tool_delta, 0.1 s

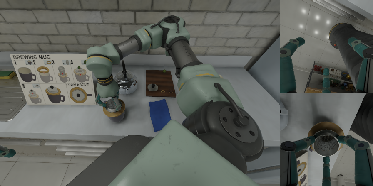R -131 443 322, 0 100 -1, -33 0 -94, 62, tips 0 -39 146, 34 19 146, -33 20 146. L -382 322 22, 0 100 0, 64 0 77, 117, tips 0 67 147, 57 -33 147, -57 -33 147. Base. Head -44 48. Camera 575, 0 75 66, 100 0 0

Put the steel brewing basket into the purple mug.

R500500511500500500485t500513497i484489495m515492495 L500500500500500500501t500500500i500500500m500500500 B500500500
